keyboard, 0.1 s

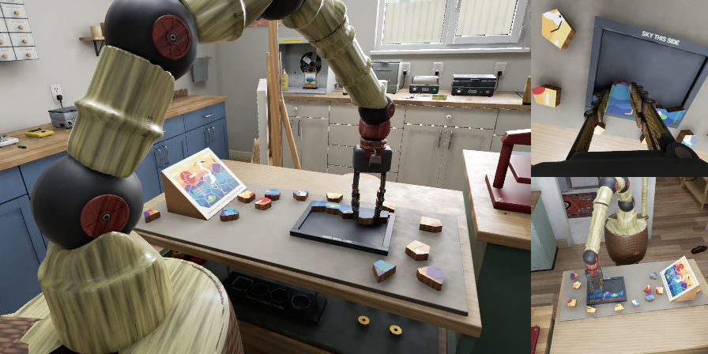R 265 443 823, 0 100 0, -99 0 16, 43. Base. Camera 1359, -1 38 93, 100 3 0

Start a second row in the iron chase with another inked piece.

> f1 x8
